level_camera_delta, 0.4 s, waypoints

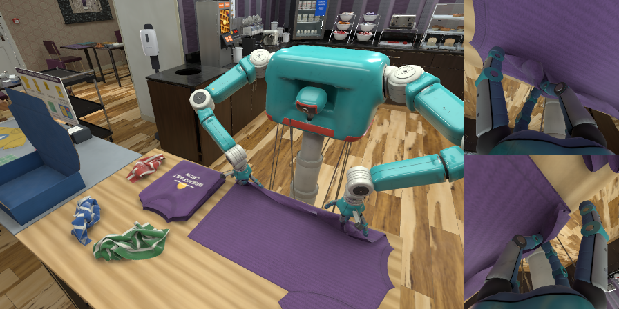R 48 739 894, 21 91 35, 48 -41 78, 0, tips 0 -7 123, 75 0 122, 0 7 123, -83 0 119. L 388 683 601, 10 98 18, -77 19 -61, 0, tips 0 5 124, 75 0 122, 0 -8 123, -76 0 122. Base. Camera 1590, -1 55 84, 100 2 0

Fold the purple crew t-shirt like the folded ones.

R508500507500500500499t500523483i500500500m500468472r498500498 L510500510500501500500t500474480i500500500m500534471r500500500 B513500498
